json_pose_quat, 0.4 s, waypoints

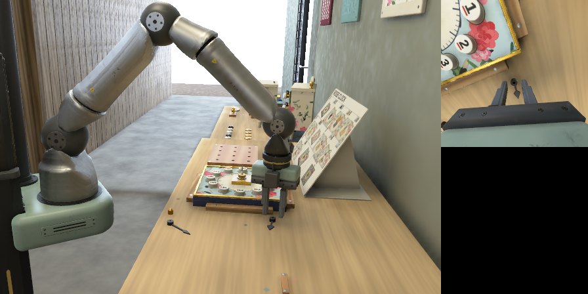R 459 -350 28, 0 0 -100, 61 -79 0, 30. Base. Camera -126 -1064 453, 49 83 -28, 86 -51 3
{"arm": {"position": [0.459, -0.350, 0.028], "rotation": [0.002, 0.947, 0.321, 0.000], "gripper": 0.030}, "base": [0.000, 0.000, 0.000]}

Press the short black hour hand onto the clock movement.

{"arm": {"position": [0.459, -0.349, 0.014], "rotation": [0.002, 0.924, 0.382, 0.000]}}
